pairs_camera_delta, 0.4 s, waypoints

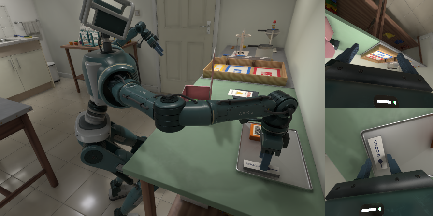R 328 171 622, 4 88 48, 38 -46 80, 46. L -6 -385 1320, 65 66 37, 0 -49 87, 110. Base. Camera 1312, -5 -87 -48

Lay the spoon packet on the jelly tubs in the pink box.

R: position x=+0 y=+4 z=+3 rotation rx=-0.1 ry=+0.1 rz=-0.1 grip=-3 | L: position x=+0 y=+0 z=+0 | base forward=+0 left=+0 turn_left=+0.0
